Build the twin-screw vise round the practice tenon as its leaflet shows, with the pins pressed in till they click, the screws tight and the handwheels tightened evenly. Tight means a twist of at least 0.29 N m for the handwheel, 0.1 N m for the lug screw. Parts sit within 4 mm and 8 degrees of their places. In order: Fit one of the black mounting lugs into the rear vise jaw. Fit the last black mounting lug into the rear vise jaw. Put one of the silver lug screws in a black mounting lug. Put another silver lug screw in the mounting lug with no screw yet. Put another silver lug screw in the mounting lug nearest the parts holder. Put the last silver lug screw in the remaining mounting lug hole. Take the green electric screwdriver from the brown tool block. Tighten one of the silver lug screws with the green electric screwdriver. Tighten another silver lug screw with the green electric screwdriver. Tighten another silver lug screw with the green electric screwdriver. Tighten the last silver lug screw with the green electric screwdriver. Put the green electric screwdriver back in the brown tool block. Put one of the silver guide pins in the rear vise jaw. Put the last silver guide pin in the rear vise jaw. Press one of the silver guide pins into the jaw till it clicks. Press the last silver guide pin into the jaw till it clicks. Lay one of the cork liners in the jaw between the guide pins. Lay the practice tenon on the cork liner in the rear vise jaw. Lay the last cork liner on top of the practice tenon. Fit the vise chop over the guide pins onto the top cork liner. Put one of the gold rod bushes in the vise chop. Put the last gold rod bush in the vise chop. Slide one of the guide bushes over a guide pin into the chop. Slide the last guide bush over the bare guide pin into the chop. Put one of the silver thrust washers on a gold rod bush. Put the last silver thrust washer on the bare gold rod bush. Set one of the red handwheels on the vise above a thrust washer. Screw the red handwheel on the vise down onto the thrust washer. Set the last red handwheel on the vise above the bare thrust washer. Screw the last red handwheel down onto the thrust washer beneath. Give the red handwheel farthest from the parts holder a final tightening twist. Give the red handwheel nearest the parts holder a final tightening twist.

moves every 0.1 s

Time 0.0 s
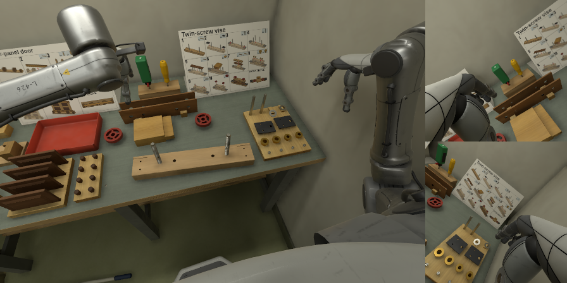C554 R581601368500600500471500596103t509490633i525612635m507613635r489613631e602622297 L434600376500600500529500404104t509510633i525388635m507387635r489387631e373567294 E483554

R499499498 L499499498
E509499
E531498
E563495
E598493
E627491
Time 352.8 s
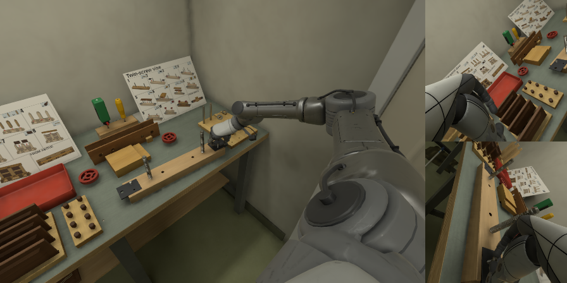C540 R501656430487594532402492484000t518538622i519561624m507548573r489545565e580569360 L366591290500600500536500407008t517467623i518432623m506453580r489457571e352551180 E459540

Rt499503499
R500500499t499503499
R500500499t499503499
Rt499503499
Rt499503499
Rt499503499
Rt499503499
Rt499503499
R500499498t499503499
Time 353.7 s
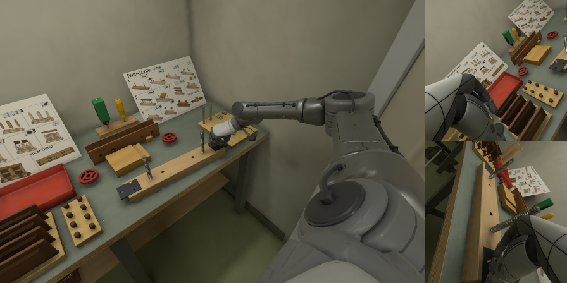C540 R501657430487594532402492484000t518538622i519561624m507548573r489545565e580570360 L366591290500600500536500407008t517467623i518432623m506453580r489457571e352551180 E459540

R500500498t499503499
Rt499503499
R500500499t499503499
R500500499t499503499
R500501499t499503499
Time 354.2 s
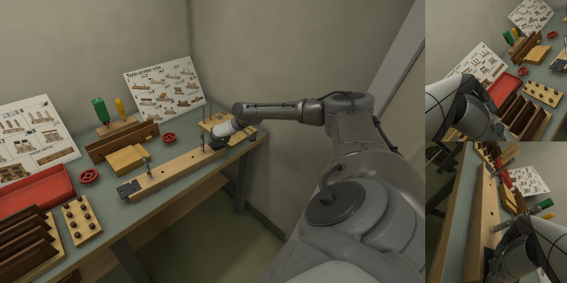C540 R501657430487594531402492484000t518538622i519561624m507548573r489545565e580570360 L366591290500600500536500407008t517467623i518432623m506453580r489457571e352551180 E459540

Rt499503499
Rt499503499
Rt499503499
Rt499503499
Rt499503499
Rt499503499
Rt499503499
Rt500501500i500499500
Rt500499500i500501500
hold
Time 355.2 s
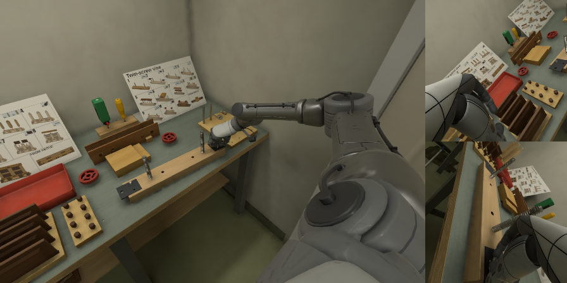C540 R501658430487594532402492484001t518538623i519562624m507548573r489545565e579571360 L366591290500600500536500407008t517467623i518432623m506453580r489457571e352551180 E459540

Rt500499500i500501500
Rt500499500i500501500
Rt499497500i499503500
Rt499496500i499504500
Ri499504500m500500502r500499503
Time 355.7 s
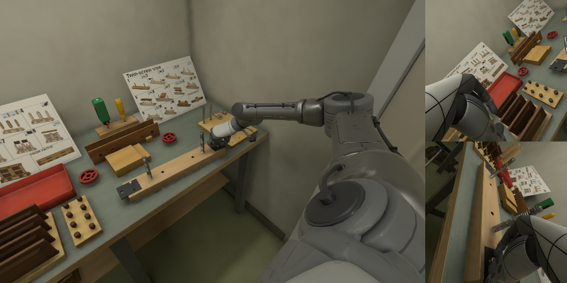C540 R501658430487594532402492484004t517535623i518564624m507548573r489545565e579571360 L366591290500600500536500407008t517467623i518432623m506453580r489457571e352551180 E459540

Rt500499500m500499504r500499504
Rr500499505
Rm500499504
R500498499r500500502
hold
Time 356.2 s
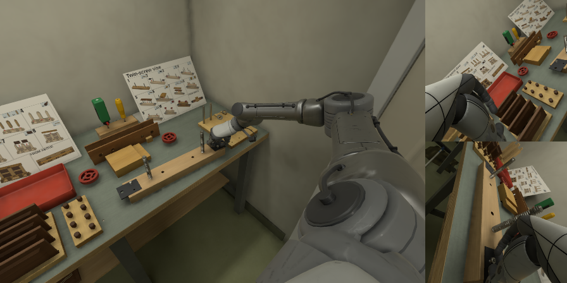C540 R501657430487594532402492484007t517534623i518568624m507546579r489543571e579571360 L366591290500600500536500407008t517467623i518432623m506453580r489457571e352551180 E459540

R500497499m500501502
hold
hold
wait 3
R501499498
hold
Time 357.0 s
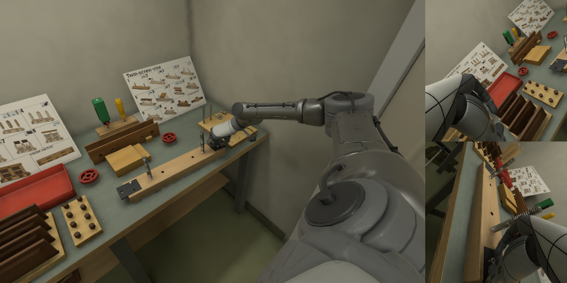C540 R501657430487594531402492484007t517534623i518568624m507547580r489544571e580570360 L366591290500600500536500407008t517467623i518432623m506453580r489457571e352551180 E459540

hold
R500499499
hold
R500498499
R500490499
R500481499
R500473499
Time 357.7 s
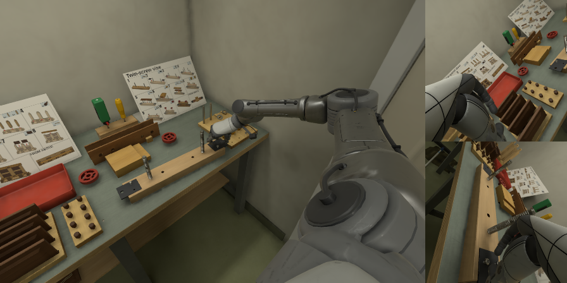C540 R501653430487594532402492484007t517534623i518568624m507547580r489544571e581568359 L366591290500600500536500407008t517467623i518432623m506453580r489457571e352551180 E459540

R500468498t500499500i500501500
R501460498e505475500
R500452499i500501499
R500446499i500500499
R501444499
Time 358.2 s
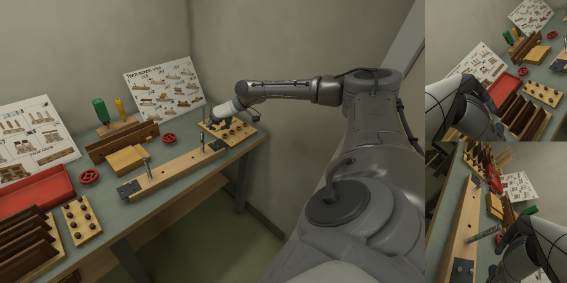C540 R502631430487594532402492484009t517533623i518569624m507547580r489544571e585556358 L366591290500600500536500407008t517467623i518432623m506453580r489457571e352552180 E459540

R506449503500502500500
R513460509500504500500
R524484519500508500500
R534507528500511500500e499502500
R540521532500513500500
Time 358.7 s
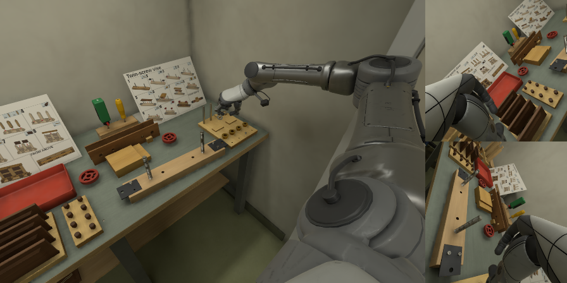C540 R513621439491594533400492496009t517533623i518569623m507547580r489544571e588548356 L366591290500600500536500407008t517467623i518432623m506453580r489457571e352551180 E459540

R541522533500513500500
R542522532500513500500
R541521532501513500500
R539523530501514500500
R536526528501513499500
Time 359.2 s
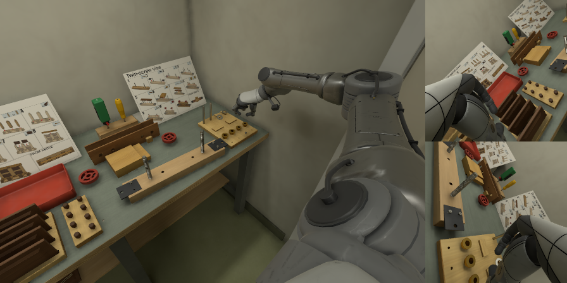C540 R533633456498594534402491519009t517533623i518569623m507547580r489544571e585557358 L366591290500600500536500407008t517467623i518432623m506453580r489457571e351551180 E459540

R526533520501509499500e483525508
R514538510e481526508
R505537503e483526505
R502532500
R500525498
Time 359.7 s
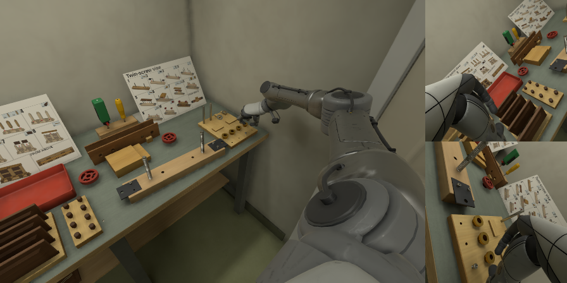C540 R539651460500594534403492524009t517533623i518569623m507547580r489544571e578570360 L366591290500600500536500407008t517467623i518432623m506453580r489457571e352551180 E459540

R500517498
R500509498
hold
hold
hold
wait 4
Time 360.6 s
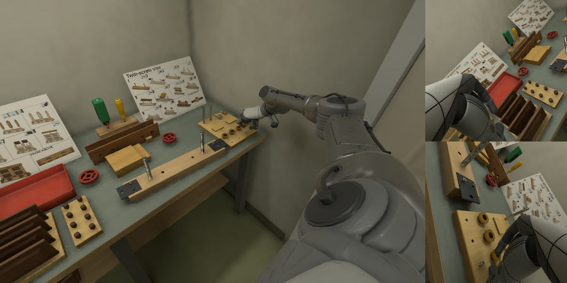C540 R539655460501594535403492524009t517533623i518569623m507547580r489544571e576574361 L366591290500600500536500407008t517467623i518432623m506453580r489457571e351551180 E459540

R499503500t500502500i500499500
R498509502500501500500t500504499i500497499m500500498r500500498
R498514502t500502500i500499500m499500500r500500501
R498514502m499500500r500500501
R499511501500500500500t500499500m500500501
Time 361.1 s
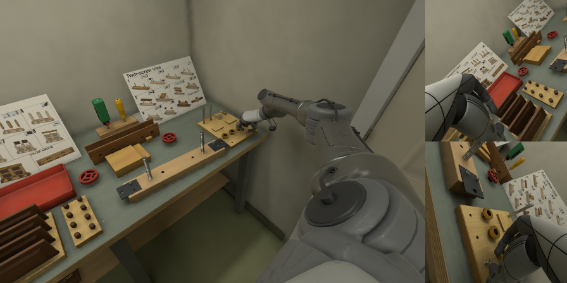C540 R538661462501594534404492525006t517535622i518568623m506547580r489543571e571579362 L366591290500600500536500407008t517467623i518432623m506453580r489457571e352551180 E459540

R499508500
R500507499
R500507499
hold
hold
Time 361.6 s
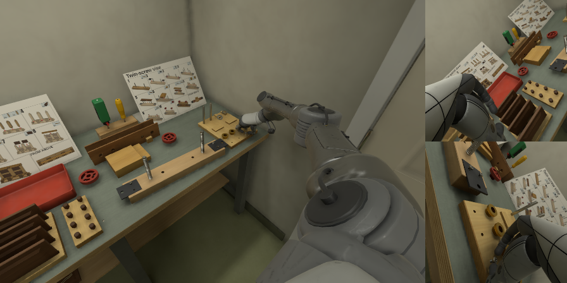C540 R538664463501594534404492525006t517534622i518568623m507547580r489544572e565582363 L366591290500600500536500407008t517467623i518432623m506453580r489457571e352551180 E459540

R500500497
hold
hold
Rt500500501i500499500
Rt500504501i500495500
hold
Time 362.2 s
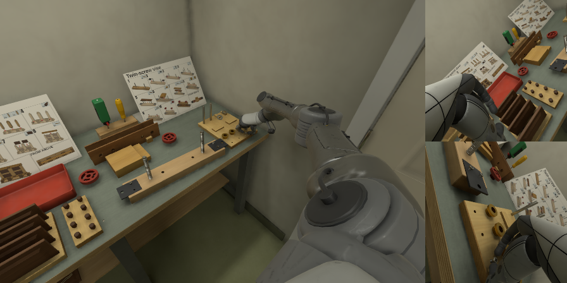C540 R538664463501594534403492525004t517536622i518566624m507547580r489544572e566582363 L366591290500600500536500407008t517467623i518432623m506453580r489457571e352552180 E459540

Rt501504500i501495500
Rt501505500i501495500
Ri501495500
Rt500501500i500499499
R500500498t500502499i500498498m500500498r500500498
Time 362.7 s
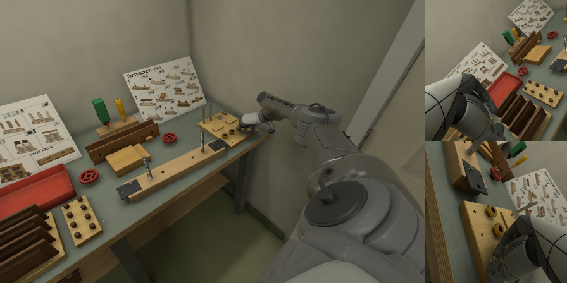C540 R538664463501594534404492525000t518539622i519562624m507547580r489544572e566582363 L366591290500600500536500407008t517467623i518432623m506453580r489457571e352552180 E459540

Rm500500497r500500497
Rt500503499i500496499m500500496r500500497
Rm500500497r500500497
hold
Rm500500498r500501498
R500499498
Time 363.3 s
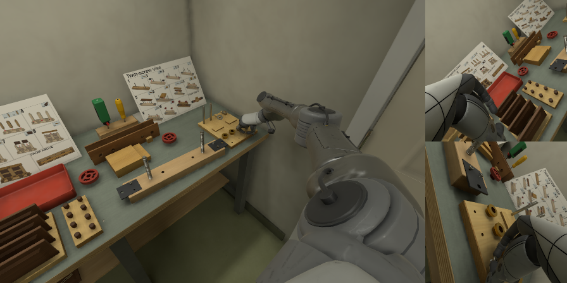C540 R538664463501594534404492525000t518539622i519562624m507547575r489544567e566582363 L366591290500600500536500407008t517467623i518432623m506453580r489457571e352552180 E459540

R500495498
R500490498
R500485499
R500482498
R500476498
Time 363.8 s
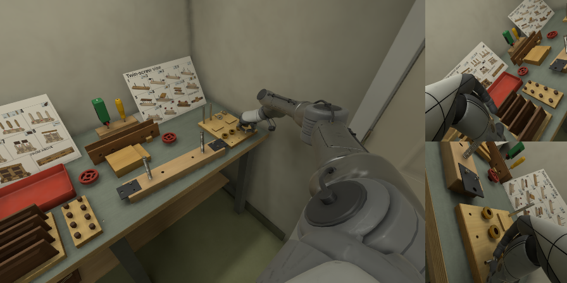C540 R538660462501594534403492525000t518539622i519562624m507547574r489545566e570579362 L366591290500600500536500407008t517467623i518432623m506453580r489457571e352551180 E459540

R500468498e513478500
R499457497e516468501
R495450495e518464499
R487450488500498500500
R477453480500495501500
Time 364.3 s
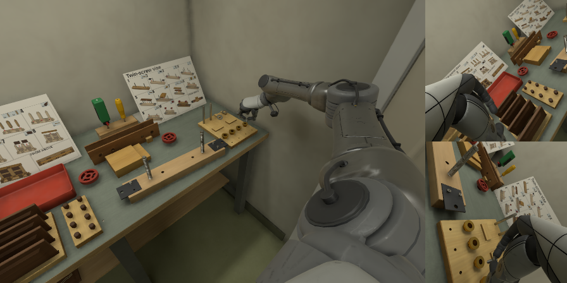C540 R536639461501594535403492524000t518539622i519562624m507547574r489545566e580563360 L366591290500600500536500407008t517467623i518432623m506453580r489457571e351551180 E459540

R467463472500493501500
R460471467499493500500
R457477465499492500500
R457478465500492501500
R457479465500492501500e500483499
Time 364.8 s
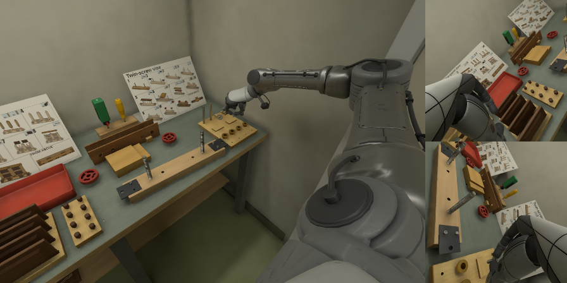C540 R516625445497594534401492512000t518539622i519562624m507547574r489545566e587550357 L366591290500600500536500407008t517467623i518432623m506453580r489457571e352551180 E459540

R457480465500492500500
R456481464500492500500
R456484464500492501500
R456488463499492501500
R455493463499492500500
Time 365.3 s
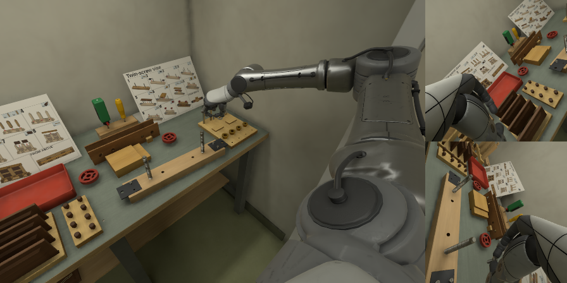C540 R494617428492594534400492499000t518539622i519562624m507547574r489545566e586545357 L366591290500600500536500407008t517467623i518432623m506453580r489457571e352551180 E459540

R455496463500491500500
R455498463500491501500
R455499463500492501500e481507511
R455499463500492501500e478508512
R455499463500492500500e475512513
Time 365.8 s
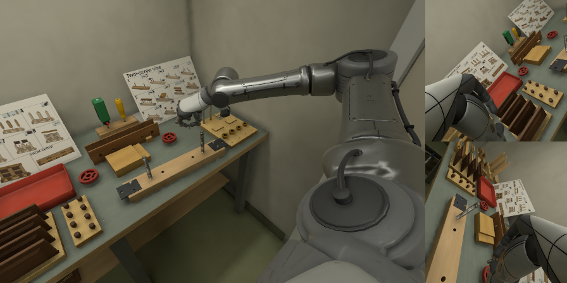C540 R471616409487594532402492484000t518539622i519562624m507547574r489545566e578547362 L366590290500600500536500407008t517467623i518432623m506453580r489457571e352551180 E459540

R455499463500492500500
R455499463500491501500
R455500462500491501500
R455499462500492501500
R456498463500492500500
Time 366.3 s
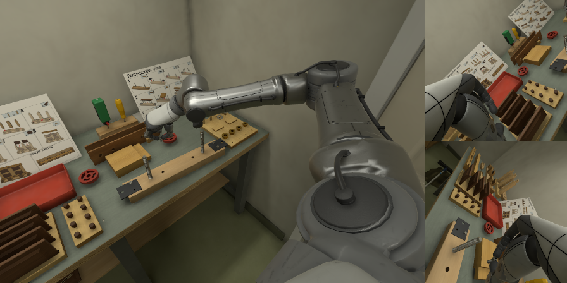C540 R450616392483594530405492471000t518539622i519562624m507547574r489545566e564555368 L366591290500600500536500407008t517467623i518432623m506453580r489457571e352551180 E459540

R456498463500492500500
R456501463500492500500
R458508465500492501500e459516506
R462517469500492501500e460517504
R475533479
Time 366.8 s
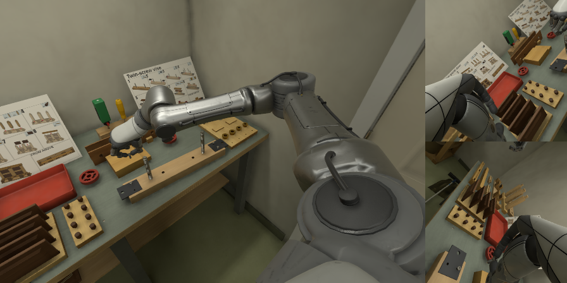C540 R427619375479594527409492458000t518539622i519562624m507547574r489545566e545564371 L366591290500600500536500407008t517467623i518432623m506453580r489457571e352552180 E459540

R489547490
R499551497
R502547500
R503540500
R501533499
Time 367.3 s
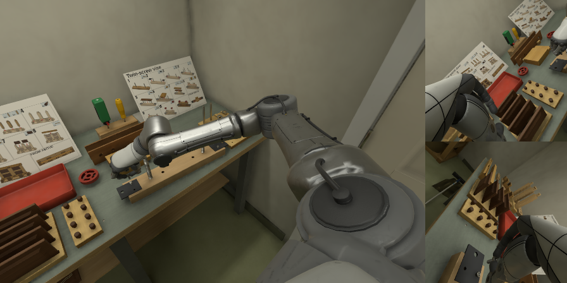C540 R422642371478594526411492456000t518539622i519562624m507547574r489545566e541578369 L366591290500600500536500407008t517467623i518432623m506453580r489457571e352551180 E459540

R501525499
R501518500
R502510500
hold
hold
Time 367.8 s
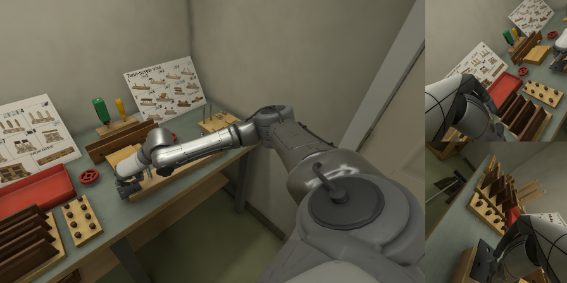C540 R423651371478594527411492456000t518539622i519562624m507547574r489545566e540584367 L366591290500600500536500407008t517467623i518432623m506453580r489457571e352551180 E459540

hold
hold
hold
R502500500
hold
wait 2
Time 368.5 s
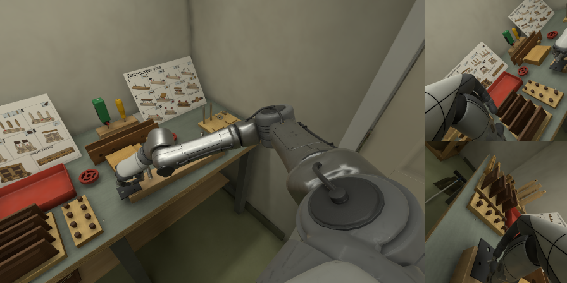C540 R423651371478594527411492456000t518539622i519562624m507547574r489545566e540584367 L366591290500600500536500407008t517467623i518432623m506453580r489457571e352551180 E459540

R501503499
R501507499
R501508498
R501506499
R501505499
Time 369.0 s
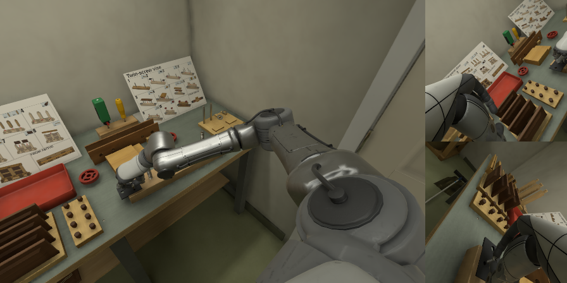C540 R423654370478594527411492456000t518539622i519562624m507547574r489545566e540586366 L366591290500600500536500407008t517467623i518432623m506453580r489457571e352551180 E459540

R501504500
R501502499
hold
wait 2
R501500500
R501501500
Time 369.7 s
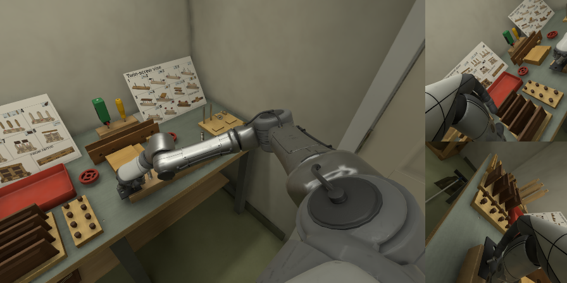C540 R423656371478594527411492456000t518539622i519562624m507547574r489545566e540587366 L366591290500600500536500407008t517467623i518432623m506453580r489457571e352551180 E459540

hold
R501501499
R501501499
R501501499
hold
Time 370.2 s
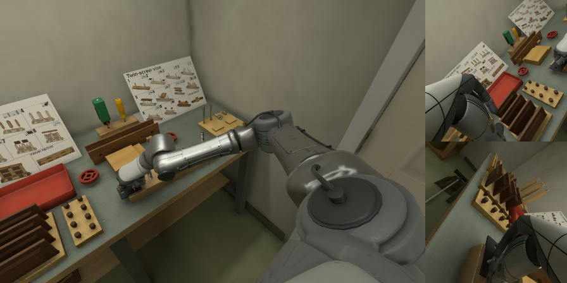C540 R423657371478594527411492456000t518539622i519562624m507547574r489545566e540587366 L366591290500600500536500407008t517467623i518432623m506453580r489457571e352551180 E459540

hold
Rt500503499m500500499r500500499
Rt500503499
Rt500503499
R500500499t500503499
R500501499t500503499
Rt499503499
R501501500t499503499
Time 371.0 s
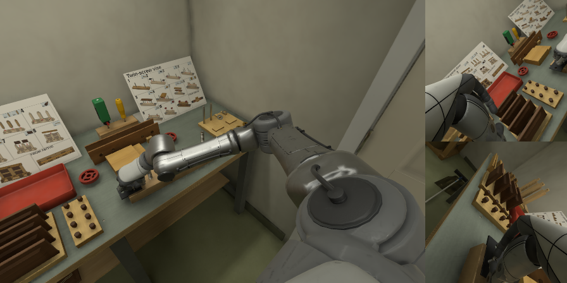C540 R423657371478594527411492456000t518539622i519562624m507547573r489545565e540588366 L366591290500600500536500407008t517467623i518432623m506453580r489457571e352551180 E459540

R501501500t499503499
R501501499t499503499
Rt499503499
Rt499503499
Rt499503499
Rt499503499
Rt499503499
Rt499503500
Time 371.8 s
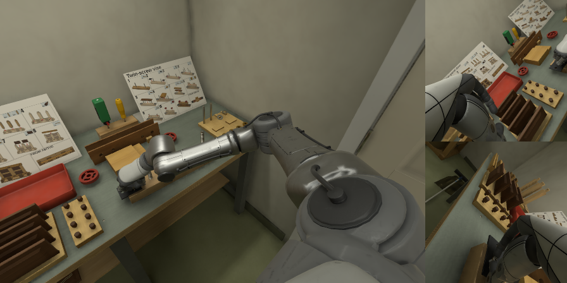C540 R423658371478594527411492456000t518539622i519562624m507547573r489545565e540588366 L366591290500600500536500407008t517467623i518432623m506453580r489457571e352551180 E459540

Rt499502500
Rt500501500i500499500
Rt500500499i500501500
Rt500499499
Ri500501499
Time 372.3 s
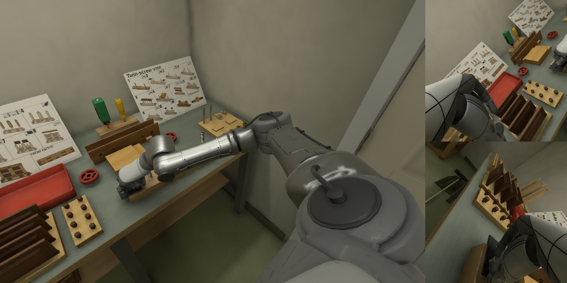C540 R423658371478594527411492456001t518537622i519563624m507547573r489545565e540588366 L366591290500600500536500407008t517467623i518432623m506453580r489457571e352551180 E459540

Rt500499500i500501500
Rt499497500i499503500
Rt499496500i499504500
Rt499497500i499504500m500500502r500499502
Rr500499504
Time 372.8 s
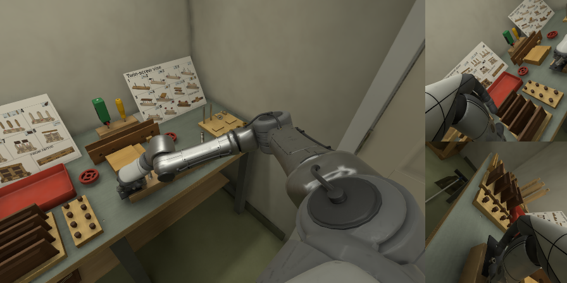C540 R423658371478594527411492456007t517534622i518567624m507547574r489544566e540588366 L366591290500600500536500407008t517467623i518432623m506453580r489457571e352551180 E459540

Ri500501500m500501504r500499505
Rm500501504
Rm500500502r500500502
Rm500500502
R501498500m500500502
hold
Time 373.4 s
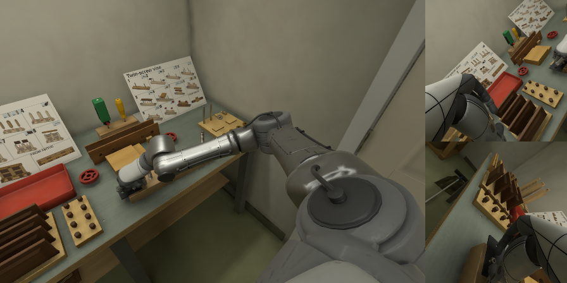C540 R423658371478594527411492456007t517534622i518568624m507547578r489543571e540588366 L366591290500600500536500407008t517467623i518432623m506453580r489457571e352551180 E459540

hold
hold
R501491499
R501483499
R500479500
R501483500
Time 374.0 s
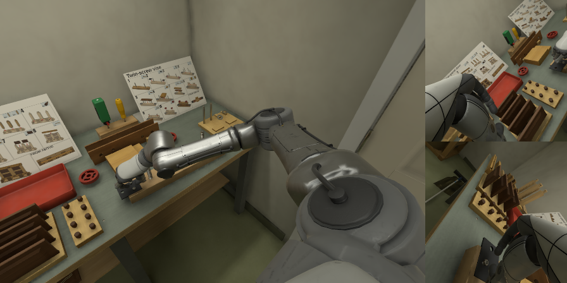C540 R423653371478594527411492456008t517534622i518568624m507547580r489543571e540585367 L366591290500600500536500407008t517467623i518432623m506453580r489457571e352551180 E459540

R500489500
hold
R501499499
hold
Ri500501500
Rt499496503i500505504m499500504r500500501
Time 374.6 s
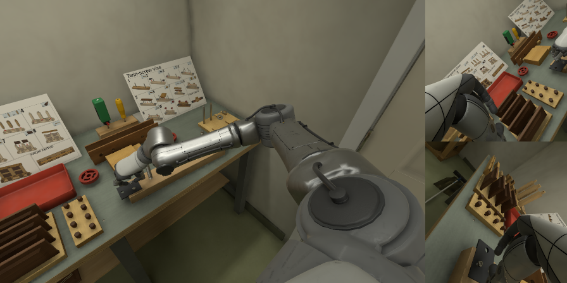C540 R423650371478594527411492456008t517534622i518569624m507547580r489543571e540583367 L366591290500600500536500407008t517467623i518432623m506453580r489457571e352551180 E459540

Rt497485511i499519511m499501521r500498514
Rt494469513i502533512m497522545r498511542
Rt493464508i504534506m497557549r498541557
Rt495471500i506524500m500556532r497567544
Ri505512498m502538510r500554519
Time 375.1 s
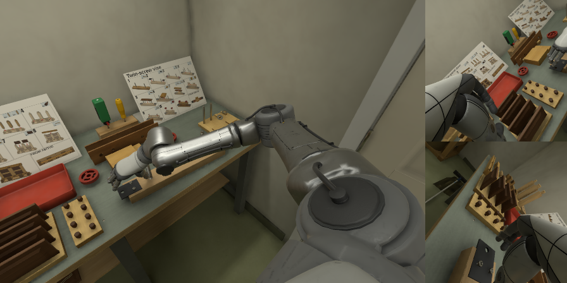C540 R423650371478594527411492456095t509494634i522610635m505600635r487592633e540583367 L366591290500600500536500407008t517467623i518432623m506453580r489457571e352551180 E459540

Rm503519500r502526502
Rr502513498
Rt500499500r501508499
R501497499t501505501i500498501m500496500r500500499
R501488499t501509501i500494501m500491500r500492500
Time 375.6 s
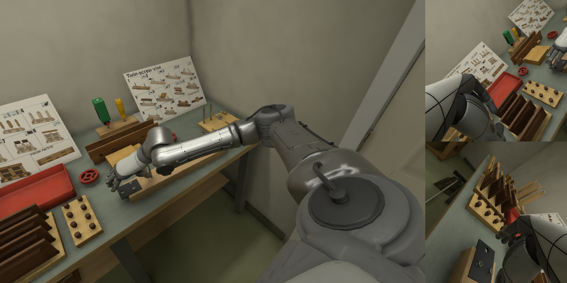C540 R423649371478594527411492456101t509493634i524612635m507610635r489610632e541583367 L366591290500600500536500407008t517467623i518432623m506453580r489457571e352551180 E459540

R501477499t502511500i500491500m500489500r500489500
R501464500t502510500i500490500m500489500r500489500
R500454500t502510500i501490500m500489500r500489500
R500447499t502510500i501490500m500489500r500489500
R501445500t501504500i500489500m500495500r500496500
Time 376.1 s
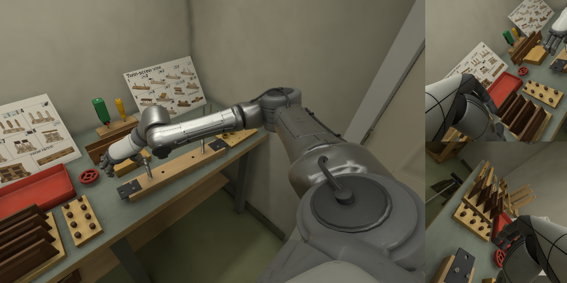C540 R422629371478594527411492456068t512509634i525595636m507592635r489592632e542573370 L366591290500600500536500407008t517467623i518432623m506453580r489457571e352551180 E459540

R506449507499503500500t501504500i500496500m500495500r500496500
R511458515497508500500t501503500i500496500
R518472527496513500500i500499500m500499500e513479501
R523482536496517500500t500504500i500497500m500499500e518486499
R526488541495520500500t500500501i499500500
